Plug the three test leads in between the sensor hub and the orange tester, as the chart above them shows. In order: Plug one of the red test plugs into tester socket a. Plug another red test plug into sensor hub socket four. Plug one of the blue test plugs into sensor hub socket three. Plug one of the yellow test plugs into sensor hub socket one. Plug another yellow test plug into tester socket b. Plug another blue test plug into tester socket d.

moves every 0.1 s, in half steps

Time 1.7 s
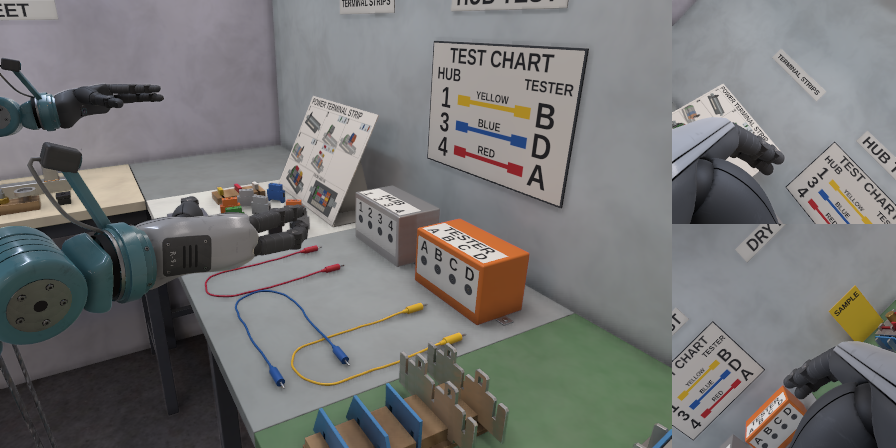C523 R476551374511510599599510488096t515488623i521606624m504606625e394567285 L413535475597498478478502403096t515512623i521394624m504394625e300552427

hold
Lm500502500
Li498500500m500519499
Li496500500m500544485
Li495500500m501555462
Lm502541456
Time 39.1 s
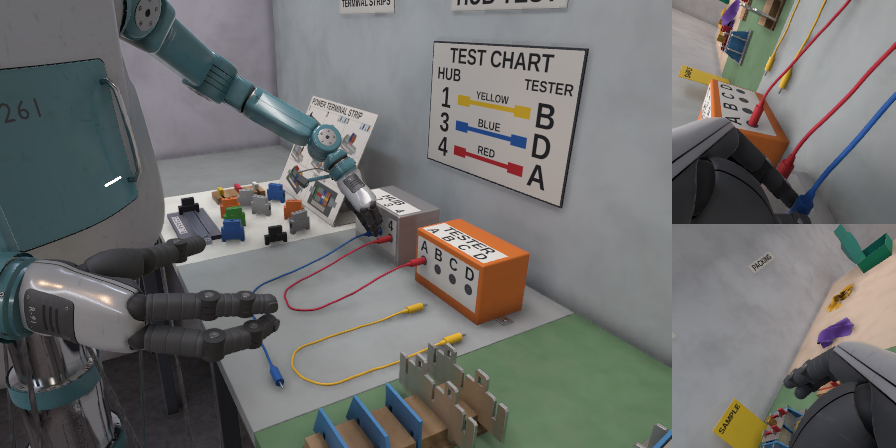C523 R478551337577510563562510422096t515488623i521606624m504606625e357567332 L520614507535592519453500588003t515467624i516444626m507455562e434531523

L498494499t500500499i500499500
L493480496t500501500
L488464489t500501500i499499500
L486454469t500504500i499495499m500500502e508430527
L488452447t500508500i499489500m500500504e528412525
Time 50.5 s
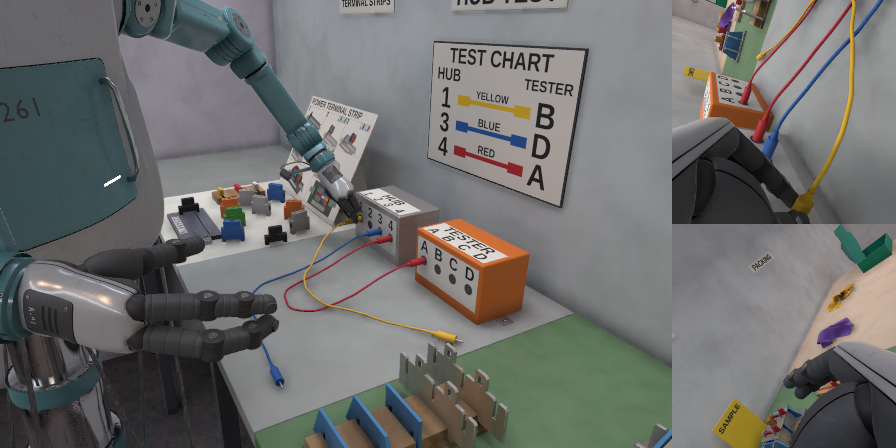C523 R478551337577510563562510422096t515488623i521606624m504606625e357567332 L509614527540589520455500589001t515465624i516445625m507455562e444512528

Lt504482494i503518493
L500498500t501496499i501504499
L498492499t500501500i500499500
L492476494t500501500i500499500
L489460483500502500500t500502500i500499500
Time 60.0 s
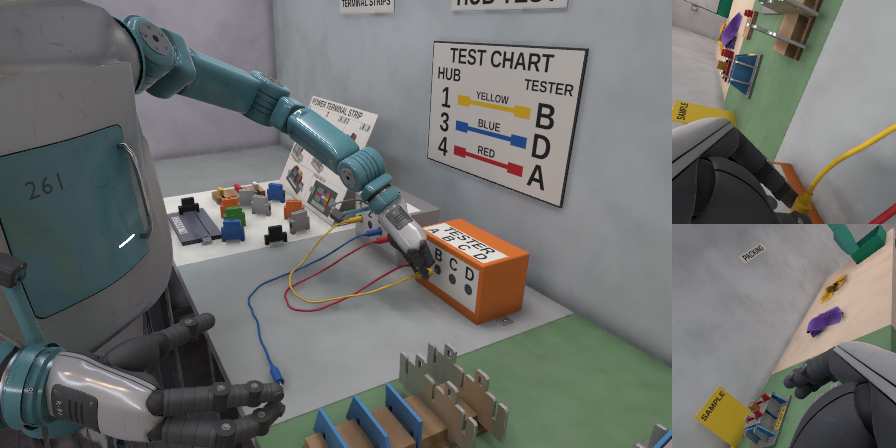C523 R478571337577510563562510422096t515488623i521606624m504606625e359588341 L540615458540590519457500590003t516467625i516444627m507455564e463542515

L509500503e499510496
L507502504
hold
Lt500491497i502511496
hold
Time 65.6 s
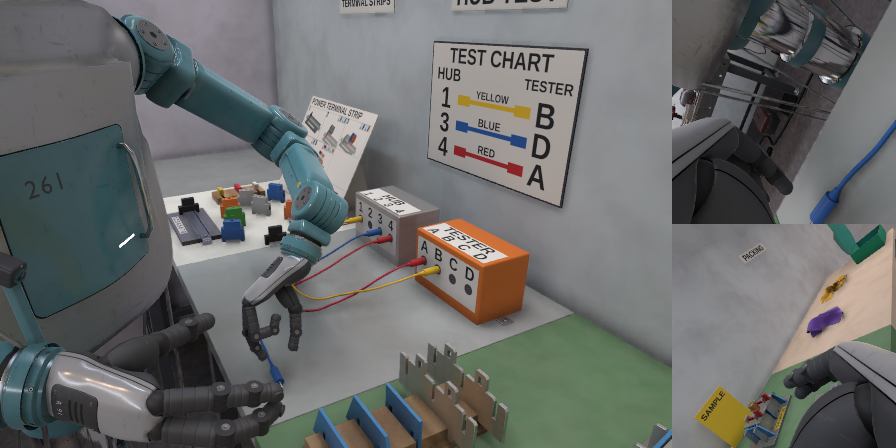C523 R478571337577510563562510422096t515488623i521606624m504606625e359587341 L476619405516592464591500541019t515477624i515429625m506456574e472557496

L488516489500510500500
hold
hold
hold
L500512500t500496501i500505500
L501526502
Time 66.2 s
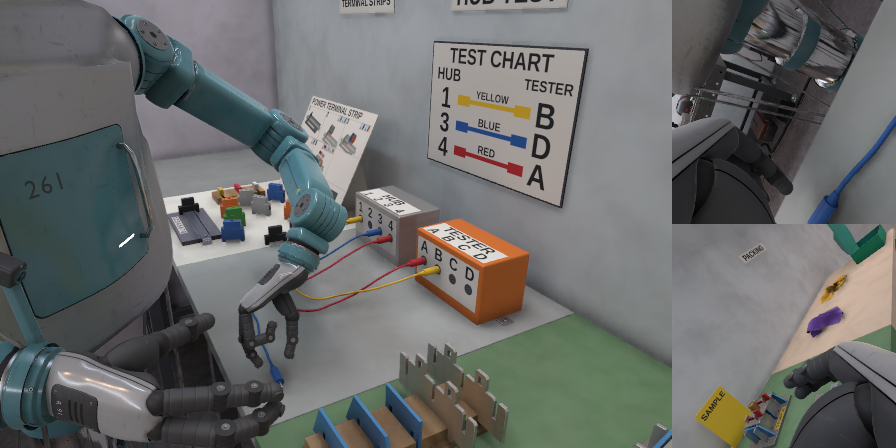C523 R478571337577510563562510422096t515488623i521606624m504606625e359587341 L476621404515592464592500539019t515477624i515429625m506456574e472559494

L499532502t500496500i500505500
L499530502t500494500i500505500
L500522500i500505500
L500516500t500495500i500505500
Lt500495500i500506500
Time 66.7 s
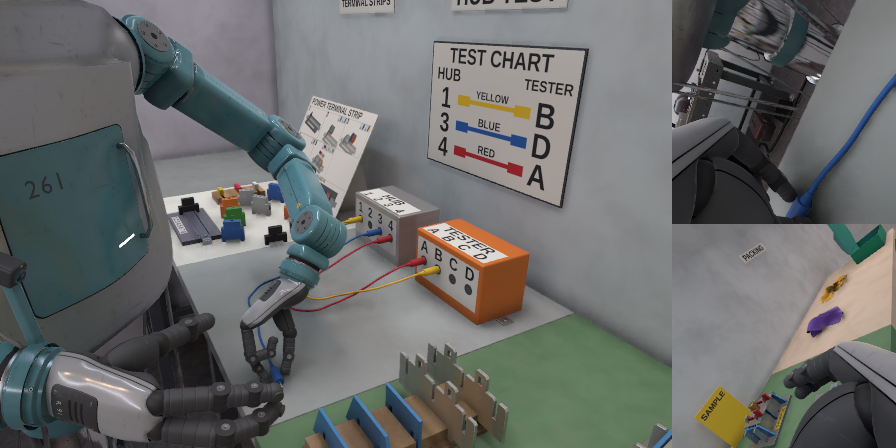C523 R478571337577510563562510422096t515488623i521606624m504606625e359587341 L475628405515592463592500539007t515469625i516438626m506456574e471561493

Lt500495500i500506500
Lt500495500i501507500
Lt500499500
L502502501t501494498i502508497m500500499
L502496501t501488496i502513495m500500497
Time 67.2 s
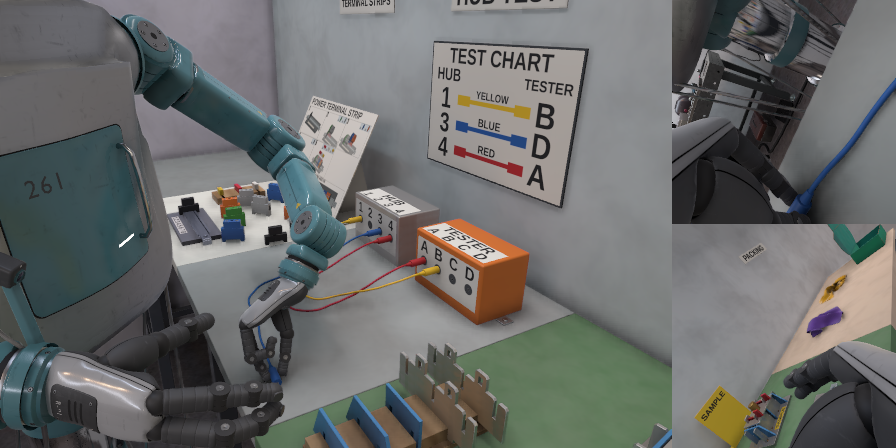C523 R478571337577510563562510422096t515488623i521606624m504606625e359587341 L475628405515592463592501539003t515467625i516442627m506456574e471561493

L502484501t502482494i503517493
L502472499t501487496i501511496m500500497
L500468500t501492498i501506498m500500497
L500472500m500500497
L500482500i501507498m500500497
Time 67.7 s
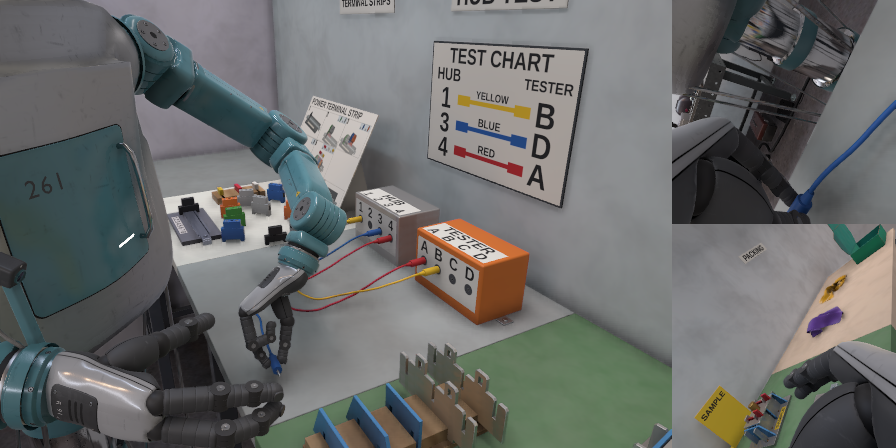C523 R478571337577510563562510422096t515488623i521606624m504606625e359587341 L475621405515592464592500539002t515466625i516442626m506456570e472559494

Lm500500497
hold
Lm500500497
L502498499
L509490503501494502500
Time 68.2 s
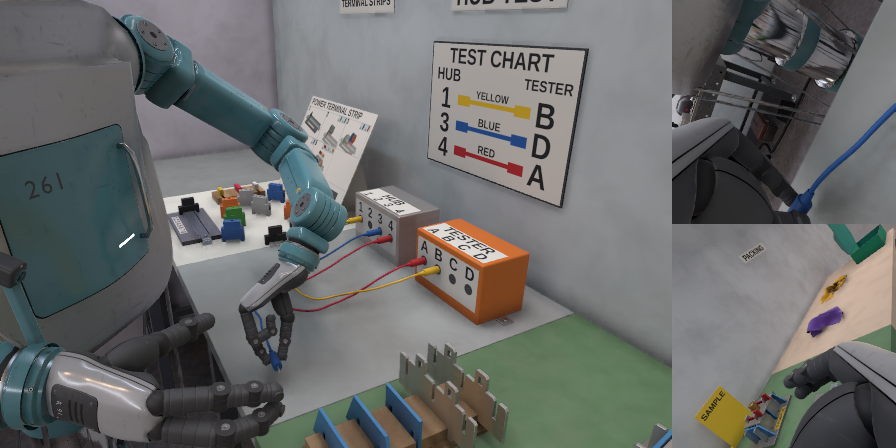C523 R478571337577510563562510422096t515488623i521606624m504606625e359587341 L476620405515592464592500539002t515466625i516442626m506456565e472559494

L522482510501486502500m500499498
L534474517500476500500
L544468520500470500500
L551468524500464500500
L556472525500462500500
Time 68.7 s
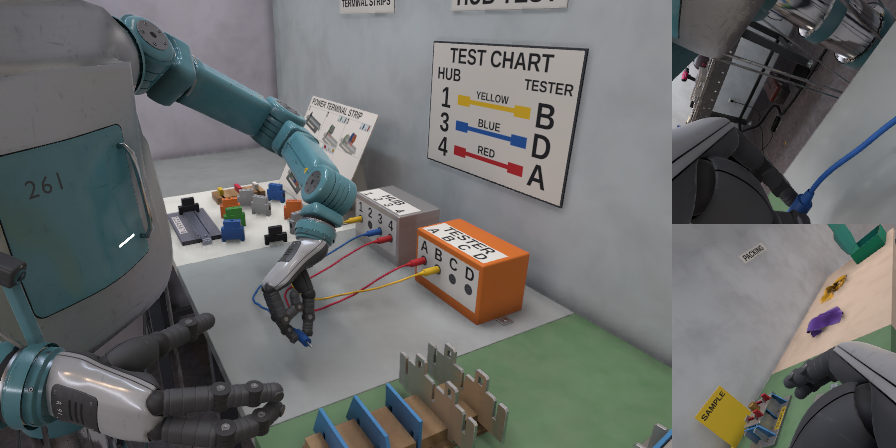C523 R478571337577510563562510422096t515488623i521606624m504606625e359587341 L487613410524592469579500562002t515466625i516442626m506455564e471553501

L557478525500462500500
L557482525500462500500
L557486525499460498500
L557490525499460498500
L558492527500462500500
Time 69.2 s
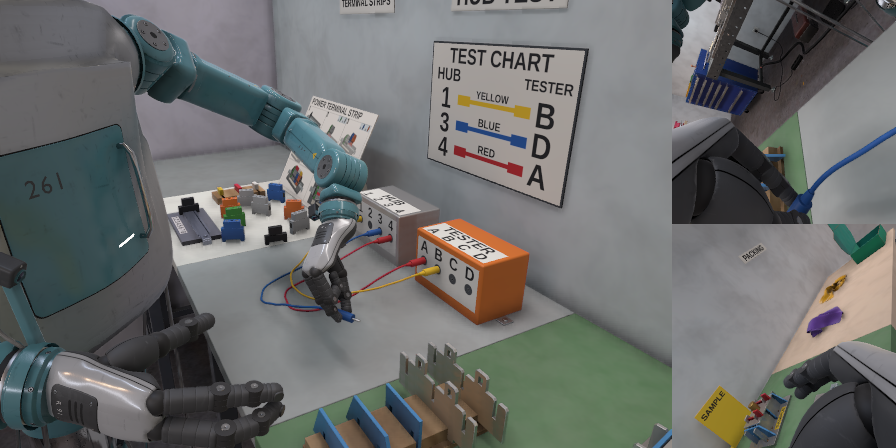C523 R478571337577510563562510422096t515488623i521606624m504606625e359587341 L503609417533592480552500586002t515466625i516442626m506455564e469548507

L557492525500462500500
L557494525500462500500
L556496525500462500500e500488506
L557498525500462500500e501490504
L557498525499462498500e501496502
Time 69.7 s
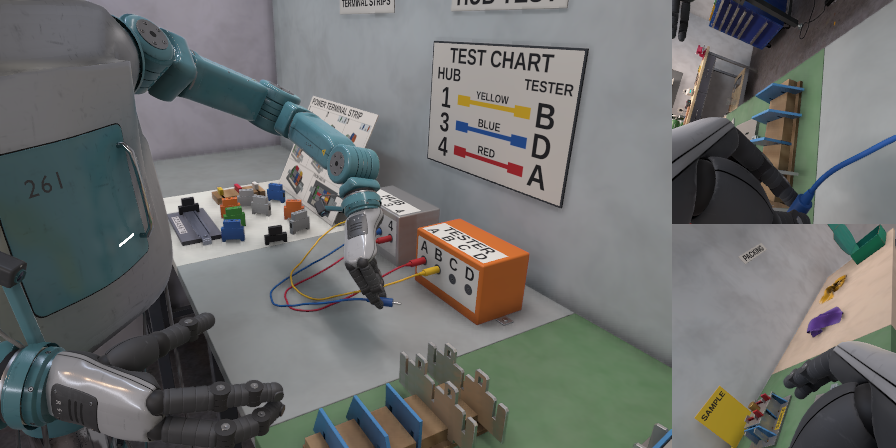C523 R478570337577510563562510422096t515488623i521606624m504606625e359587341 L518608424538592493519500598002t515466625i516442626m506455564e468546508

L559500524499460498500e500502500
L557502525500460500500e503504495
L557502525500462500500
L559502524500462500500
L559506524500462500500
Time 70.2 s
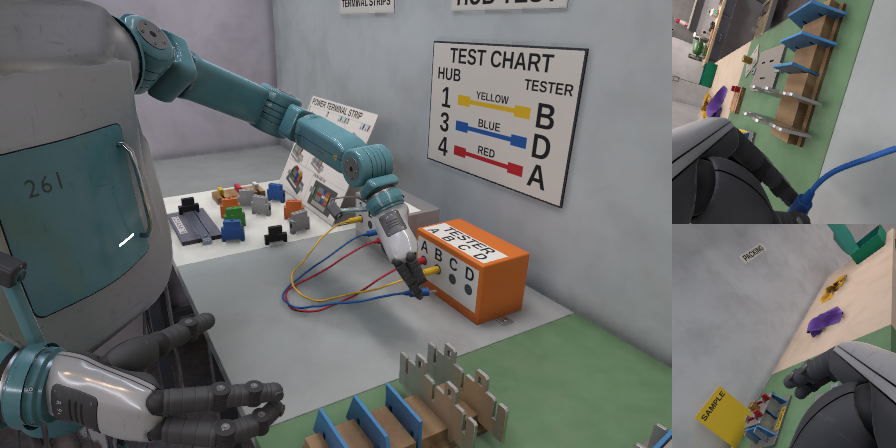C523 R478571337577510563562510422096t515488623i521606624m504606625e359587341 L534608432538592506483500599002t515466625i516442626m506455564e469547507

L559510524500462500500
L555516523500464500500i501508497
L551520522499466498500t502490497i502510497
L539524518499474498500t502488496i502511496m500500499e499534475
L527524513500482500500t502486495i502512495e495536476
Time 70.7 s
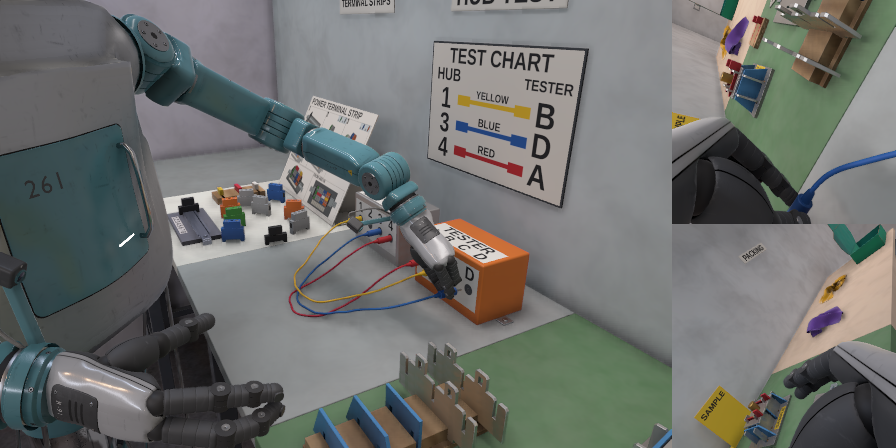C523 R478571337577510563562510422096t515488623i521606624m504606625e359587341 L546613437535592516457501590002t515465625i516442626m506455564e471553501

L514516506t502485495i502514495e495524485
Lt501490497i501509497
L501500502501500498500t501493498i501507498
hold
hold
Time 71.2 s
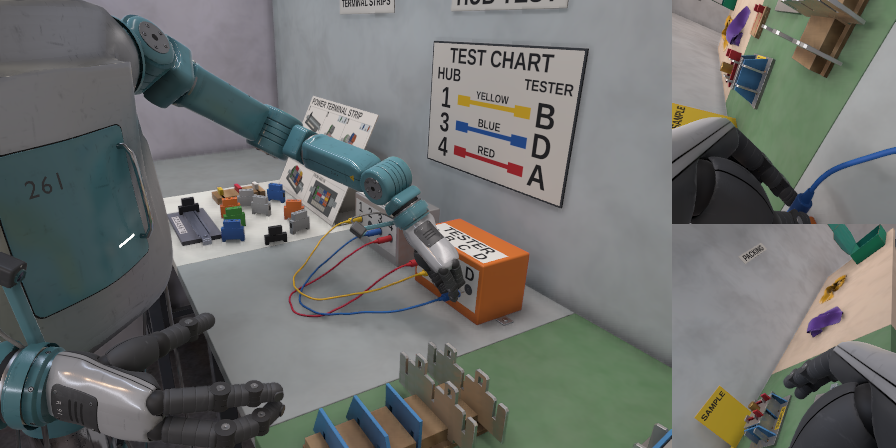C523 R478570337577510563562510422096t515488623i521606624m504606625e359587341 L548615438535592518453501588002t515465624i516442626m506455563e470557499

L507500502500498500500m500500501
L512500505501496502500
L512500505e499510490
L509500503500498500500e495514491
L508500506
